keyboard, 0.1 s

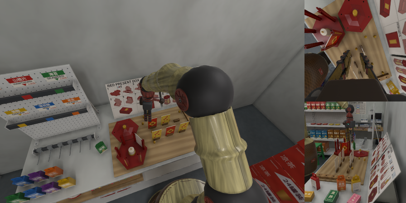R -24 714 500, -1 100 -1, 9 1 100, 32. Camera 945, 0 75 66, 100 0 0

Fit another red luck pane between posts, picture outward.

> d6 f18 w11 q5
